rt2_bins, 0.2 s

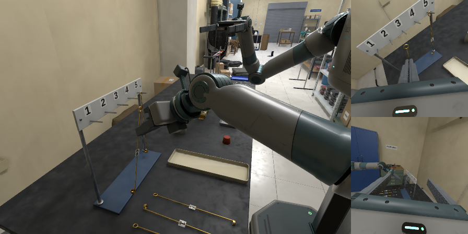R 600 -102 501, 47 88 -7, 88 -48 -1, 128. L 752 386 251, 76 -26 -60, -49 -83 -26, 2. Camera 530 814 528, 24 -86 -44, -97 -26 -1

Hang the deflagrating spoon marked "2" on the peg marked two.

0 128 128 128 128 128 128 0 142 130 124 100 131 153 255
